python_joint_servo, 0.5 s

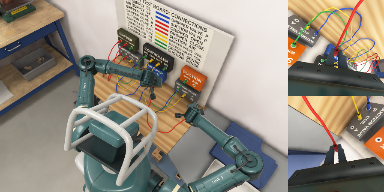R joints 104 29 -108 108 -121 67 -53, 545 -75 160, 62 6 -78, 47 77 43, 12. L joints 112 45 -102 114 75 -87 102, 501 208 224, 47 19 -86, -53 84 -10, 12. Torso joints 405. Base. Camera -76 -231 1105, 44 39 -81, 65 -76 -1
right.servo_j([1.819, 0.509, -1.889, 1.880, -2.116, 1.164, -0.924])
right.gripper.move(0.012)
left.servo_j([1.954, 0.790, -1.783, 1.987, 1.310, -1.519, 1.778])
left.gripper.move(0.012)
torso.move(0.405)
base.move(0.000, 0.000, 0.000)

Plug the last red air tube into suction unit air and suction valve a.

right.servo_j([1.679, 0.462, -1.873, 1.684, -2.168, 0.758, -1.193])
right.gripper.move(0.000)
left.servo_j([1.878, 0.519, -1.722, 1.701, 1.341, -1.322, 1.472])
left.gripper.move(0.000)
torso.move(0.406)
